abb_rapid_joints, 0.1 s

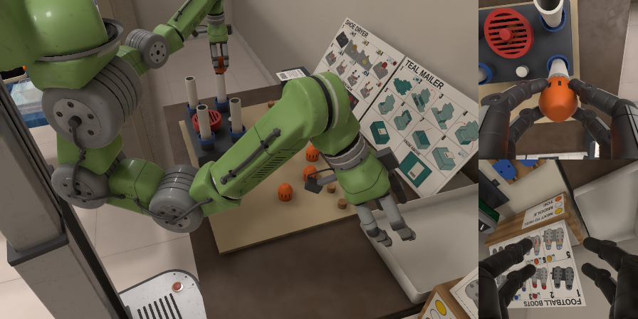R joints 39 -22 83 79 130 134 40, 448 -491 367, 44 -36 -82, 62 78 -1, 60, tips 18 -38 147, 18 38 147, -18 38 147, -18 -38 147. L joints 23 15 71 27 61 -150 -70, 548 395 263, -1 0 -100, 32 95 0, 23, tips 19 19 145, 18 -20 145, -18 -20 145, -18 20 145. Torso joints 731. Base. Camera 64 -731 839, 33 69 -65, 88 -47 -6
T_ROB_R: MoveAbsJ [38.7,-21.8,83.5,78.6,130.4,133.7,40.3], vmax, fine, tool0;
T_ROB_R: g_MoveTo 59.9;
T_ROB_R: Set_thumb [18.4,-38.1,146.8];
T_ROB_R: Set_index [18.4,37.8,146.5];
T_ROB_R: Set_middle [-18.4,37.8,146.5];
T_ROB_R: Set_ring [-18.4,-37.9,146.5];
T_ROB_L: MoveAbsJ [22.8,14.8,71.2,27.2,61.4,-150.0,-69.8], vmax, fine, tool0;
T_ROB_L: g_MoveTo 23.0;
T_ROB_L: Set_thumb [18.9,19.2,145.1];
T_ROB_L: Set_index [18.4,-19.8,145.4];
T_ROB_L: Set_middle [-18.4,-19.7,145.0];
T_ROB_L: Set_ring [-18.4,19.9,145.2];
Set_torso [730.8];
Set_base [0.0,0.0,0.0];

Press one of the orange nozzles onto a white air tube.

T_ROB_R: MoveAbsJ [38.7,-21.9,83.5,78.6,130.4,133.7,40.3], vmax, fine, tool0;
T_ROB_R: g_MoveTo 60.2;
T_ROB_R: Set_thumb [18.4,-38.4,146.9];
T_ROB_R: Set_index [18.4,38.2,146.6];
T_ROB_R: Set_middle [-18.4,38.2,146.5];
T_ROB_R: Set_ring [-18.4,-38.2,146.6];
T_ROB_L: MoveAbsJ [22.7,14.8,71.2,27.1,61.3,-150.1,-69.7], vmax, fine, tool0;
T_ROB_L: g_MoveTo 7.8;
T_ROB_L: Set_thumb [17.9,-0.2,136.8];
T_ROB_L: Set_index [19.4,9.2,132.4];
T_ROB_L: Set_middle [-17.4,9.3,132.0];
T_ROB_L: Set_ring [-17.4,-9.4,132.0];
